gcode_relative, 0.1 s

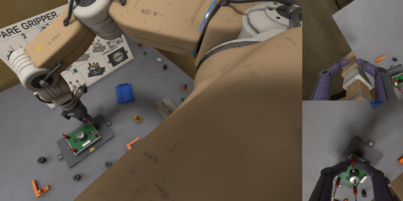R 401 -75 67, -3 2 -100, -96 -27 2, 6, tips 0 -10 145, 0 12 146. L 302 400 216, 0 0 -100, 75 -66 0, 18, tips 0 18 146, 0 -17 146. Base. Head -54 60. Camera 60 -52 617, 29 -41 -87, -81 -59 0

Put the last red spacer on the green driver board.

T1 G91 G1 X0.6 Y0.5 Z-0.3 A0.0 B0.0 C0.0 S0.0
